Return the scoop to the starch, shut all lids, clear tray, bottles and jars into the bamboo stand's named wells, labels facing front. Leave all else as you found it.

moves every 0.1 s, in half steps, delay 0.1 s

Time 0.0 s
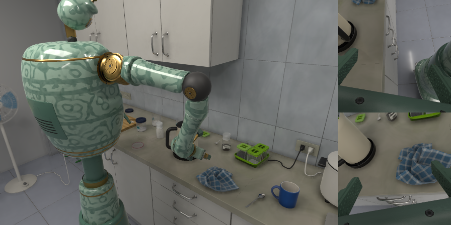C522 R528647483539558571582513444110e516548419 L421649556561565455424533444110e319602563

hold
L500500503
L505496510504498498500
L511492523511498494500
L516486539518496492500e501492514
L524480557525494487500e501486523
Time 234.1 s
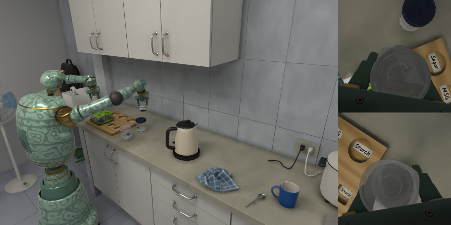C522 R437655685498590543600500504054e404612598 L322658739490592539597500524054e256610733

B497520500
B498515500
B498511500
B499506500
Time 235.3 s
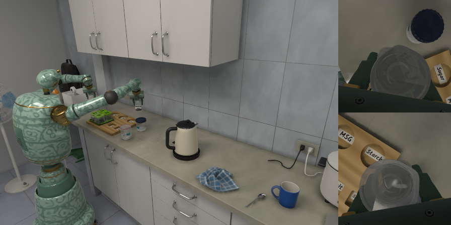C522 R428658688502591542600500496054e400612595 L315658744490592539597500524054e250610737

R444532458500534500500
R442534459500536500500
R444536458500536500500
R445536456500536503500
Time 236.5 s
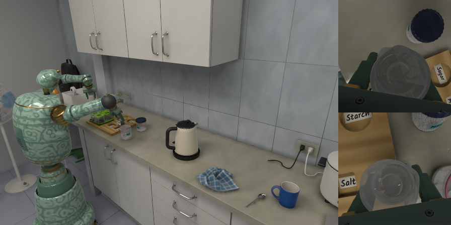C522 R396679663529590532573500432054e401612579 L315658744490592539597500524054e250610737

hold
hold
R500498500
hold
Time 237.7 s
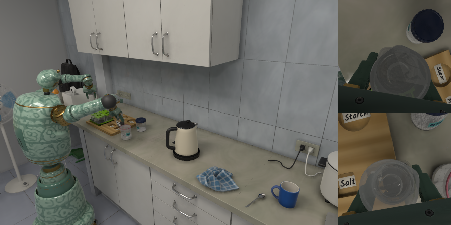C522 R396680663529590531573500431054e401611582 L315658744490592539597500524054e250610737

R458520541
R474534523
R489532506500500500500
R497524500
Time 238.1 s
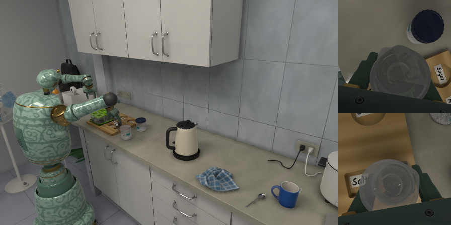C522 R389685671529590531573500431054e401613592 L315658744490592539597500524054e250610737

R499518499
R499516499
hold
hold
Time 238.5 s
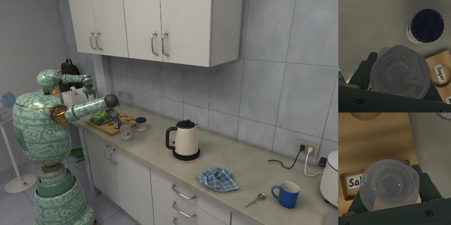C522 R388689671530590531573500431054e401615592 L315658744490592539597500524054e250610737

hold
hold
hold
hold
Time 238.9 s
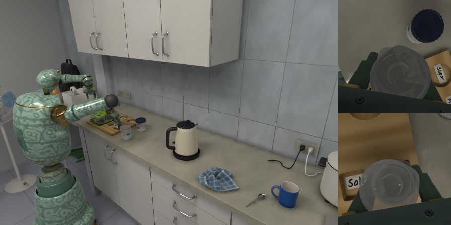C522 R389689671530590531573500431054e401615593 L315658744490592539597500524054e250610737

R499506499 L513498485500516500500
R499514499500500500512 L528498472500532500500
R500512497 L536498465500538500500
R498496496 L536498465500538500500
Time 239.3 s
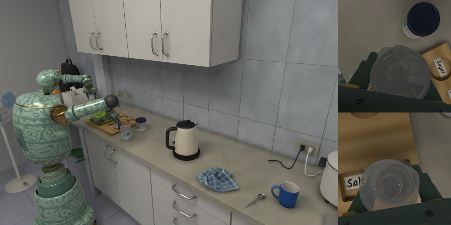C522 R388691671530591531573499431064e401616593 L318658741495592540599500512054e252610737

R488460487e495472488 L538498464500538500500e510502498
R476426476 L539498460501540499500
R473408468 L541496457501538499500
R481408467 L543496455500538500500
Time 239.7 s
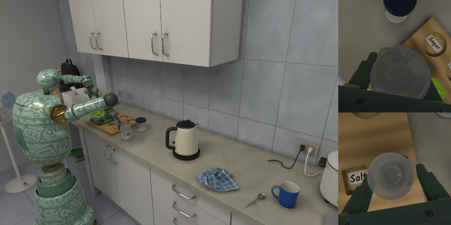C522 R385681667530590531573500431066e400609588 L328658732508591540598500480054e257610736

R516422474499494501500 L539498462500538500500
R551438482499488501507 L532500470500538500500
R579460490500484500500 L529498470500538500500
R592476496500484500531 L529496470500538500500
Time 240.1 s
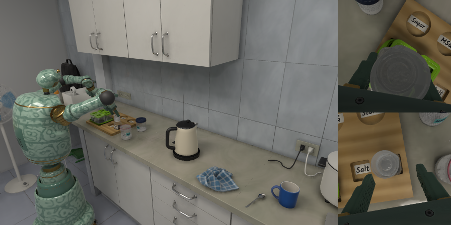C522 R391666663527591532577500436073e399606576 L336658725518592536589501454054e261611735

R599484497500484500500 L531498469500540500500
R600486499500484500509 L531498466499540499500
R599486497500484500500e501508487 L531498466499538499500
R596486497500484497500 L531498466500538500500
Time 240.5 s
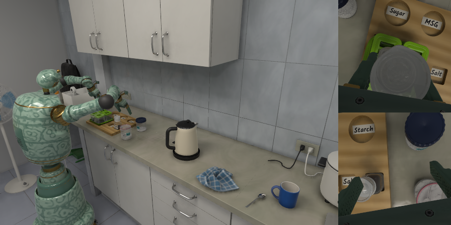C522 R410663662523591535583500444106e400609571 L342658719527592530574500433054e263613735

R598484499500482497500 L533498466501538499500
R591486498501484499500 L532498464501538499500
R558490498501490499500 L531502466500538500500
R520496499 L528504466500538500500
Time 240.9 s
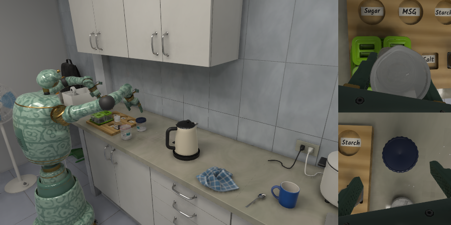C522 R430660662519591538589500455106e400611572 L349658712534592521552500415054e267614734

L526504467499538499500
L526506467499538499500
L528510469501538499500
L527512470501538499500
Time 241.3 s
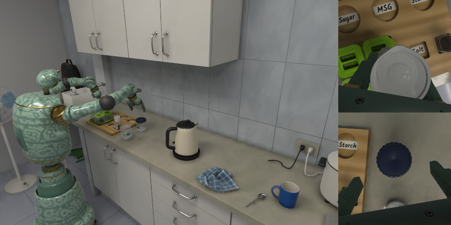C522 R433659662519590538590500456106e400611572 L356660704539592509523500403054e272618732

L524516468500538500500
L525518469500538500500
L525522469500538500500
L524526470499538499500
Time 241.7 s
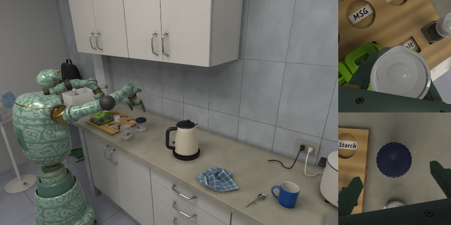C522 R433659662519590538590500456106e400611572 L361663698540592500498500400054e276620731

L521528470500538497500
L518530473501538499500
L517532475500538500500
L517532475500538500500
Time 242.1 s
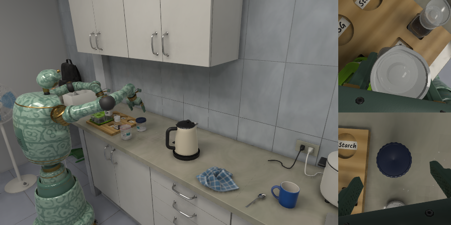C522 R433659662519590538590500456106e400611572 L366671691538592487467500406054e281627729

L517534475500538500500
L516534476500538500500
L516534476500538500500
L514530478500536497500
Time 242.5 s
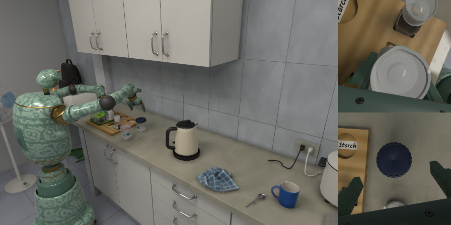C522 R433659662519590538590500456106e400611572 L370677687533592478444500417054e285630726

L509518487500522497500
hold
hold
hold
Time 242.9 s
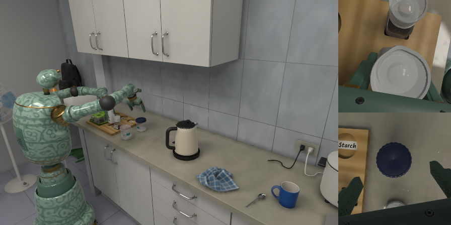C522 R433659662519590538590500456106e400611572 L372682684529591472431500428054e288633724

hold
L496518502501498501500
L492536503
L493536502
L496524502
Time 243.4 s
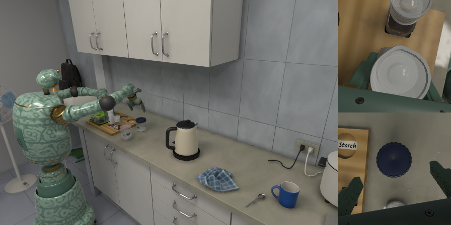C522 R433659662519590538590500456106e400611572 L371687685529592473432500427054e288636724

L499516499
L499514499
hold
hold
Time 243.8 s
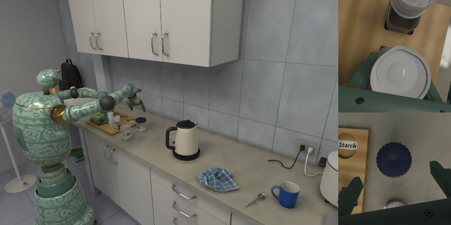C522 R433659662519590538590500456106e400611572 L371691685529592473432500427054e288638724

hold
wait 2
L499506499
L499514499500500500512
hold
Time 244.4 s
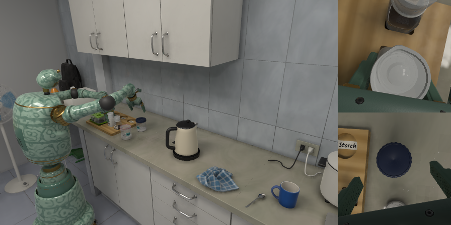C522 R433659662519590538590500456106e400611572 L371692685529592473432500427054e288639724

L500502500
hold
R499506501 L496494502
R501544511 L485458511
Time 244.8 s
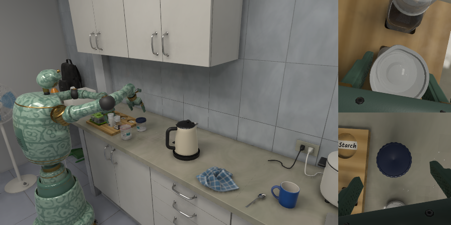C522 R433659662519590538590500456106e400611572 L371693685529592473432500427066e288639724

R504582522500500500497 L473420524
R507594525 L465404536
R509584526500500500495 L461412543500498500500
R509572526 L462432552500486500500
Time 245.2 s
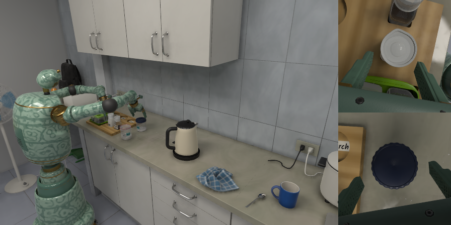C522 R434676667519591538590500456098e402617576 L366677690529592473432500427066e282631728

R508562524e505524531 L461454562500472500500
R505536515e501512517 L460474572500464500500
R502512504503500500460e500500506 L459484579499462499500
R500498500503500500460e500498500 L461488580499462499500
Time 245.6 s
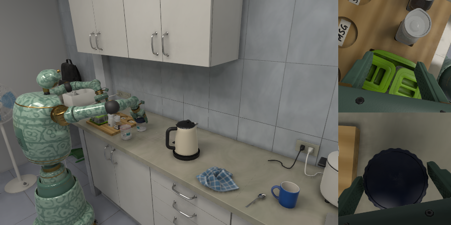C522 R436686671519591538590500456086e403622583 L357669704535592480448500414066e271626734

R500498497500500500490e501504501 L458490583500462500513
R500498500500500500490 L459490582500462500500
R499498499500500500490 L456492582500462500526
L458490580500464500500
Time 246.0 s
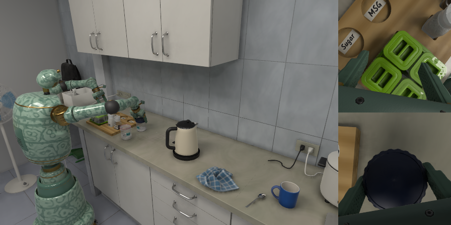C522 R436686671518590538590500456085e403622583 L347667724540591491478500402092e255625740

L458490580500464500514
L456490582500462500500
R500494500 L455490583501462499500
R500478500 L456490582501462499500
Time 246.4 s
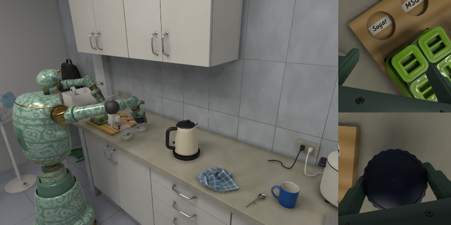C522 R436686671518591538590500456085e403622583 L338665742542591502505500400106e244625741

R500460500 L456490582500462500500
R499452499 L456488582500462500500
R499454499 L455488580500462500500
R499468499 L455490580500462500500
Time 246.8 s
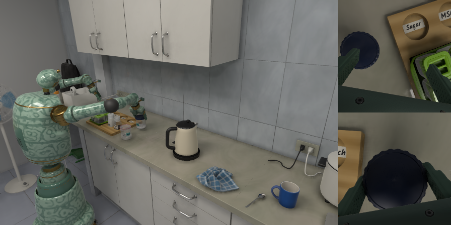C522 R436679671518590538590500456085e403619582 L331663757540591512529500404106e238624742

L458490577501464499500
L474494547501478499500
L491498516
hold
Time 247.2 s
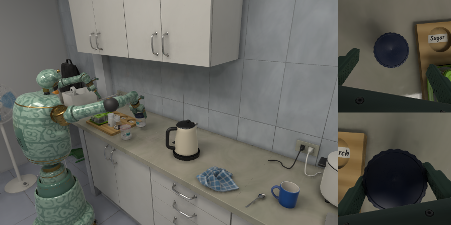C522 R436676671518591538590500456085e403618582 L324661770538590520548499413106e234624741

hold
hold
hold
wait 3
L499498499
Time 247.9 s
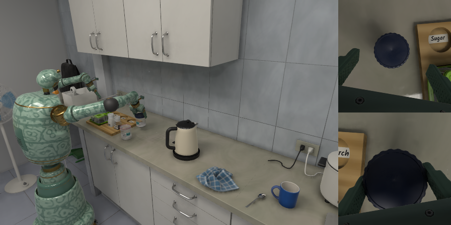C522 R436676671518591538590500456085e403618582 L324662770538590521548500412106e234624742

hold
R483496519 L501526501
R456496552500502500500 L506570505500498500497
R438496573500504500500 L511594512
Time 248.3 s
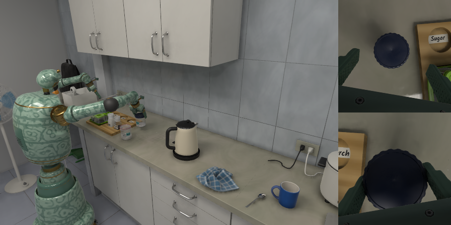C522 R433676673518590539590500456085e402617586 L324665770537590521548500412106e234627742

R432494579 L514592515500500500495
R432492576500502500500 L519578512
R433494575501502499500e480484576 L522564512
R434494577501502499500 L517544508
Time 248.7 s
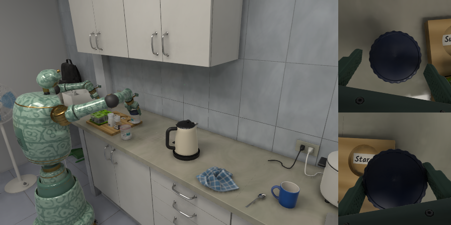C522 R419675690519591538589500454085e399614601 L328684773537591520548500413098e239635742

R434492577500502500500 L507520504501500499460
R433494575500504500500 L500502500501500499460
R432494576 L499498499500500500490
R432494576 L499500499500500500490
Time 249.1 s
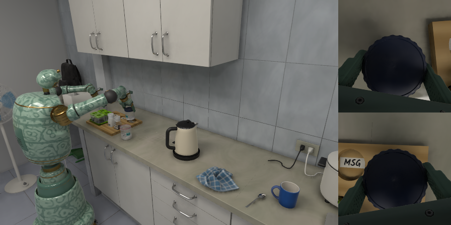C522 R406674707520591537588500452085e392613617 L329688773537590521548500413085e240636742

R433492575501502501500 L499498499500500500490
R433494575501504501500
R434494577
R449494557501502499500
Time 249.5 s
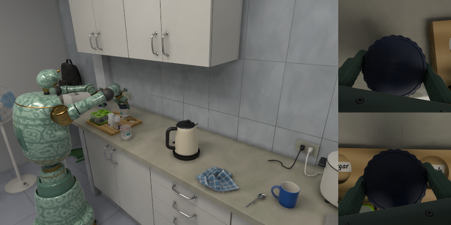C522 R392674723520591536587500450085e381615634 L329688773537591521549500413085e240636742

R475496526
L499486499
R503498497 L501468499
L501454499
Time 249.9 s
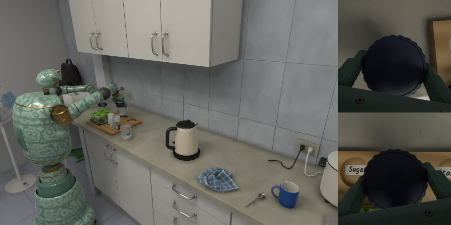C522 R387673729521591537586500450085e378616637 L329688774537591521548500413085e240636742

L499450499
L497460497
hold
hold
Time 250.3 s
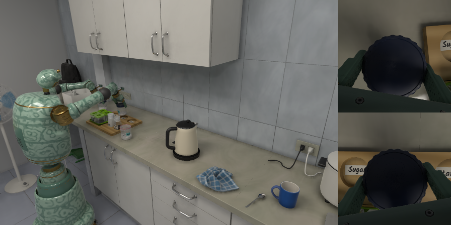C522 R387673729521590537587500450085e378615637 L329679774537590521549500413085e240632742

R499502499 L500498500
R503518497
R505534494
R505534494
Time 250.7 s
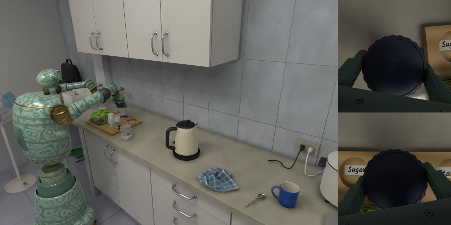C522 R387675729521591537587500450085e378616637 L329678774537591521549500413085e240632742

R501524496
R500516497
R499512499
R499508499
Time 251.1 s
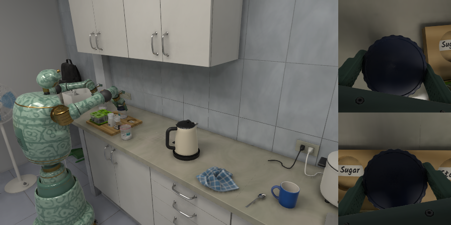C522 R388681728521590537587500450085e380620637 L329678774537590521549500413085e240632742

hold
hold
hold
R500506497
R501512499500502500513
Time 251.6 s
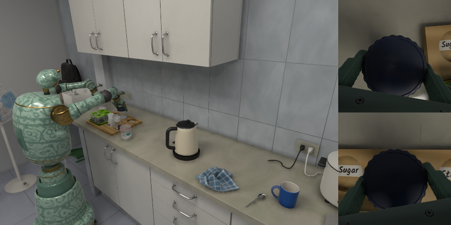C522 R388682728521590537587500450085e380620637 L329678774537590521549500413085e240632742

R500510500
hold
hold
R497492495
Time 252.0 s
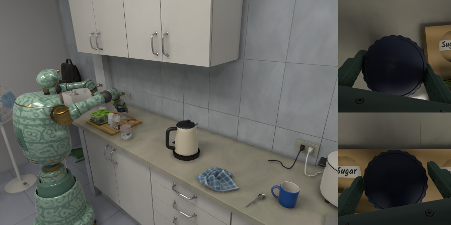C522 R388684728521591537586500449098e379621637 L329678774537591521549500413085e240632742

R490460481
R487428464500498500500 L504498496500498500500
R492424440500492500500 L526494477501484499500
R505440419500486500500 L549492460501472499500
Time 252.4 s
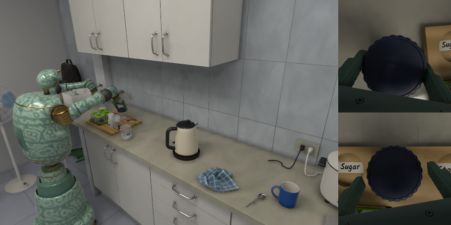C522 R386675723521590537587500450098e384613630 L330678773537591521550500414085e242631742

R520462405499482501500 L564492452500466500500
R527478401497480500500 L565492451500464500500
R528486399497478500500e544484397 L564492450500464500500
R528488399497476500503e537490396 L562492451500464500500
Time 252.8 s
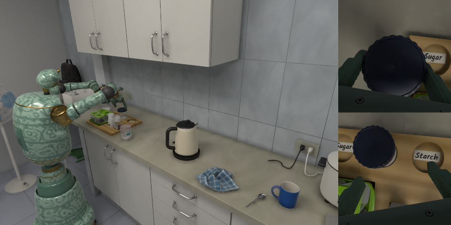C522 R389668706517590539592500460098e392608614 L342677765532590529568500427085e253630741

R528488396499476501500 L562492451500464500500
R528488396497478503504 L564492450500464500500
R530488398496478502500 L561490450500466500500
R528488399497478500500 L555492453500468500500
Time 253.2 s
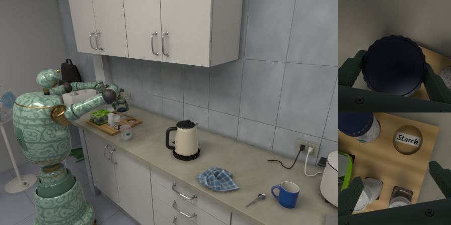C522 R395665685510591541597500476103e399607592 L355676755522590537585500447085e271627735

R528488399497478500500 L535494470500480500500
R530488398497476500500
R528488399497476500500
R527488398497478500503
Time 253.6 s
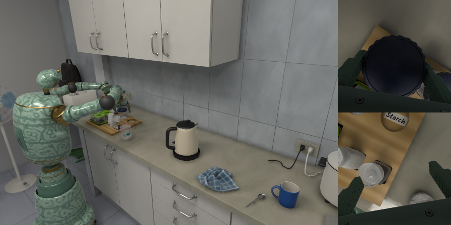C522 R402663664504591541600499493103e400611570 L364675748516590540592501461085e282626728

R528488396499478501500
R529488395499476501500
R530488398496478502500
R526490405496480502500
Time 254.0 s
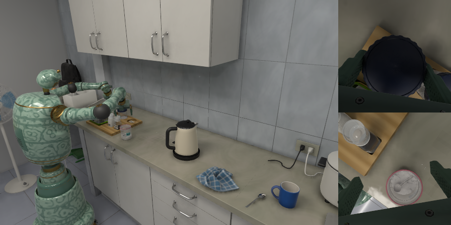C522 R408660640496591541599499511106e395621546 L363675748516590540592500461085e282626728

R515494441497486500500
R504498477
hold
hold
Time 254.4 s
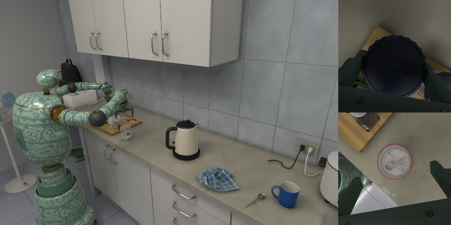C522 R411659630493592539598500519106e393624542 L363675748516590540592501461085e282626728

L499498499501498499500
R499506499 L500500500
R495542506 L499518504500500500500
R494582513500500500497e501512501 L498536509
